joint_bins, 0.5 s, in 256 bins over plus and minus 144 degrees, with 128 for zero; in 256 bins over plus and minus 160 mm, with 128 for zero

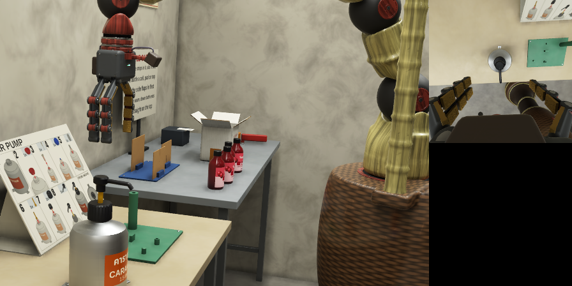R joints -52 28 18 71 0 63 29, 453 538 1083, 0 0 -100, 38 -92 0, 132. Torso joints 255. Camera -393 1386 1297, 56 -81 -18, -81 -58 6

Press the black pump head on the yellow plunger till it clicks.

done
